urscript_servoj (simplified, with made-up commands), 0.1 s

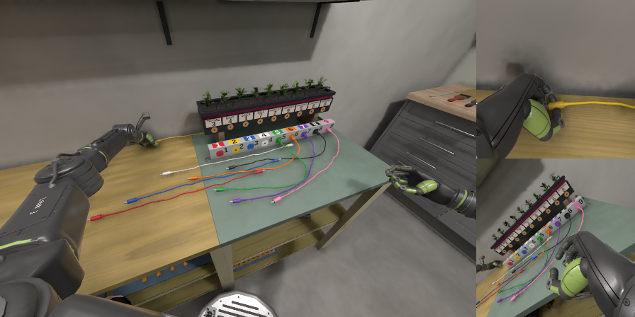R joints 29 62 -21 65 143 -67 -4, 515 -382 117, -3 98 -21, 100 2 -1, 8, tips 17 30 106, 18 64 107, 6 44 74, -10 40 66, -22 39 60. L joints 72 47 -77 30 85 -35 47, 676 561 -3, 39 -33 -86, -58 -81 5, 2, tips 18 -34 106, 18 -58 107, 6 -44 67, -9 -40 59, -21 -40 54. Torso joints 389. Base. Camera 105 16 504, 72 15 -68, 20 -98 0
right: servoj([0.5015, 1.0773, -0.3600, 1.1325, 2.4926, -1.1679, -0.0650])
right: rq_move(233)
right: set_thumb([0.017, 0.030, 0.106])
right: set_index([0.018, 0.064, 0.107])
right: set_middle([0.006, 0.044, 0.074])
right: set_ring([-0.010, 0.040, 0.066])
right: set_little([-0.022, 0.039, 0.060])
left: servoj([1.2578, 0.8237, -1.3493, 0.5150, 1.4756, -0.6077, 0.8257])
left: rq_move(250)
left: set_thumb([0.018, -0.034, 0.106])
left: set_index([0.018, -0.058, 0.107])
left: set_middle([0.006, -0.044, 0.067])
left: set_ring([-0.009, -0.040, 0.059])
left: set_little([-0.021, -0.040, 0.054])
set_torso([0.389])
set_base([0.000, 0.000, 0.0000])

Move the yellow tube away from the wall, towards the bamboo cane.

right: servoj([0.3733, 1.0907, -0.2452, 1.2313, 2.4766, -1.1377, -0.0405])
right: rq_move(232)
right: set_thumb([0.017, 0.029, 0.107])
right: set_index([0.017, 0.064, 0.107])
right: set_middle([0.006, 0.044, 0.075])
right: set_ring([-0.010, 0.041, 0.066])
right: set_little([-0.021, 0.039, 0.060])
left: servoj([1.2565, 0.8861, -1.3415, 0.5744, 1.4825, -0.6230, 0.8194])
left: rq_move(255)
left: set_thumb([0.018, -0.042, 0.102])
left: set_index([0.020, -0.050, 0.103])
left: set_middle([0.006, -0.043, 0.065])
left: set_ring([-0.010, -0.040, 0.058])
left: set_little([-0.021, -0.040, 0.053])
set_base([0.000, 0.000, 0.0003])
